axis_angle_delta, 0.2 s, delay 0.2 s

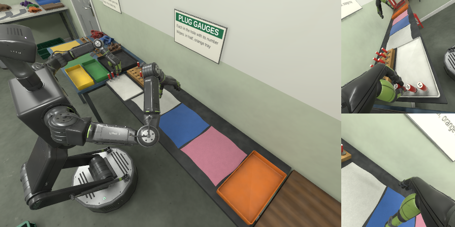R 555 -212 178, 0 0 -100, 100 0 0, 96, tips 15 -12 123, 21 106 124, 4 106 125, -13 107 122, -28 104 102. L 476 333 68, 0 0 -100, -42 91 0, 5, tips 16 -36 124, 23 -52 124, 6 -59 126, -10 -40 62, -21 -40 55. Base. Camera 123 -766 794, 41 51 -75, 77 -64 -1

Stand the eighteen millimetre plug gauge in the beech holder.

right position: 0.0 0.0 0.0; rotation: 0.61 -0.79 -0.04 0.1
left position: 0.0 0.0 1.0; gripper: 0.0; thumb: 0.0 -1.1 -0.3; index: -0.1 0.3 -0.1; middle: -0.1 0.9 -0.4; ring: 0.0 0.0 -0.4; little: 0.0 0.0 -0.3
